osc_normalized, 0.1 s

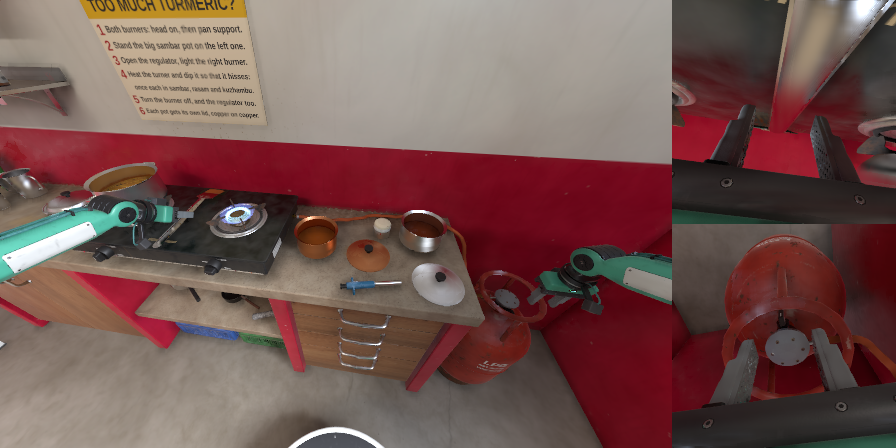R 496 -635 749, 8 -2 -100, 18 98 0, 48. L 754 513 900, 76 -14 -63, 17 98 0, 50. Base. Head -1 40. Camera 141 -2 1367, 76 -1 -65, -2 -100 0

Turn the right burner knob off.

[0.000, 0.000, 0.000, 0.000, 0.000, 0.000, 0.12, -0.123, -0.002, 0.053, 0.000, 0.000, 0.000, 0.10, 0.000, 0.000, 0.000, 0.000, 0.000]
